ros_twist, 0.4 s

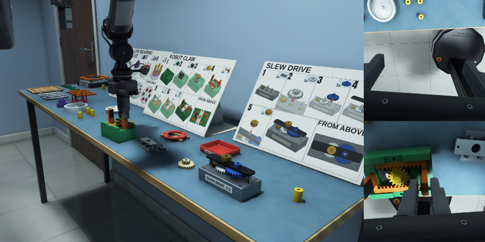R 439 32 94, -1 -1 -100, 22 -98 0, 16. L 348 376 383, 0 0 -100, 0 -100 0, 110. Base. Camera 82 -943 375, 49 82 -29, 86 -51 0

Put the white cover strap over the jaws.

right_twist: {linear: {x: 0.001, y: 0.000, z: 0.054}, angular: {x: 0.00, y: 0.00, z: 0.02}}
right_gripper: {position: 0.016}
left_twist: {linear: {x: 0.000, y: 0.000, z: 0.000}, angular: {x: 0.00, y: 0.00, z: 0.00}}
left_gripper: {position: 0.110}
cmd_vel: {linear: {x: 0.000, y: 0.000}, angular: {z: 0.000}}
